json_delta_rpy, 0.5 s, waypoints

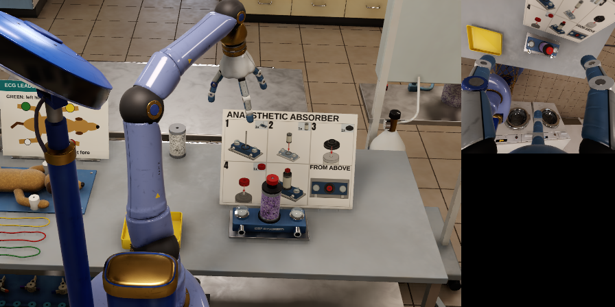R 435 -194 472, 8 -15 -99, -27 -95 13, 142, tips 0 -82 147, 71 41 147, -71 41 147. Base. Camera -1065 -146 1391, 81 -1 -59, 1 -100 3

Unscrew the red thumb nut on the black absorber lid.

{"arm": {"position": {"x": 30.1, "y": -38.0, "z": -79.1}, "rotation": {"roll": 6.9, "pitch": -1.5, "yaw": -54.6}, "thumb": {"thumb_x": 0.0, "thumb_y": 0.1, "thumb_z": 0.0}, "index": {"index_x": -0.1, "index_y": 0.0, "index_z": 0.0}, "middle": {"middle_x": 0.1, "middle_y": 0.0, "middle_z": 0.0}}, "base": {"forward": 0.1, "left": 0.0, "turn_left": 0.0}}
